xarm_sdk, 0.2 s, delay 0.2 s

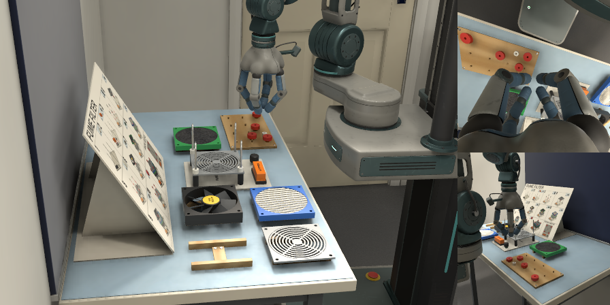R 346 -29 125, 0 0 -100, 43 90 0, 21, tips 0 -20 157, 20 0 157, 0 20 158, -20 0 157. Base. Camera 564 1417 696, -8 -90 -44, -100 9 1
arm.set_servo_cartesian([345.9, -29.4, 124.9, 179.8, -0.1, 154.7])
arm.set_gripper_position(109)
arm.move_thumb(0.0, -19.9, 157.1)
arm.move_index(19.8, 0.0, 157.1)
arm.move_middle(0.0, 19.6, 157.6)
arm.move_ring(-19.9, 0.0, 157.4)
base.move(0.0, 0.0, 0.0)

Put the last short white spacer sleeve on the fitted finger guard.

arm.set_servo_cartesian([325.2, -87.7, 61.6, 180.0, 0.0, 147.2])
arm.set_gripper_position(111)
arm.move_thumb(0.0, -20.0, 157.6)
arm.move_index(20.2, 0.0, 157.6)
arm.move_middle(0.0, 20.0, 157.7)
arm.move_ring(-19.5, 0.0, 158.0)
